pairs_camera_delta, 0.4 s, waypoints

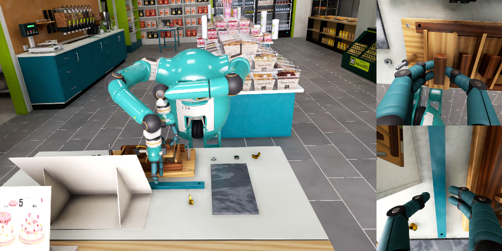R -126 207 1141, 5 92 39, 5 -40 92, 36, tips 0 -27 146, 12 26 147, -12 26 147. L -90 74 1270, 10 91 40, -99 7 9, 15, tips 0 18 145, 12 -15 146, -12 -15 146. Base. Camera 696, -5 -91 -40

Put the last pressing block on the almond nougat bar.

R: position x=+0 y=+0 z=+0 rotation rx=-0.1 ry=+0.1 rz=-0.1 grip=-1 thumb thumb_x=+0 thumb_y=+0 thumb_z=+0 index index_x=+0 index_y=+0 index_z=-1 middle middle_x=+0 middle_y=+0 middle_z=+0 | L: position x=+2 y=+1 z=+2 rotation rx=+0.1 ry=-0.3 rz=-0.7 grip=-15 thumb thumb_x=+0 thumb_y=-32 thumb_z=-17 index index_x=+0 index_y=+27 index_z=-13 middle middle_x=+0 middle_y=+25 middle_z=-12
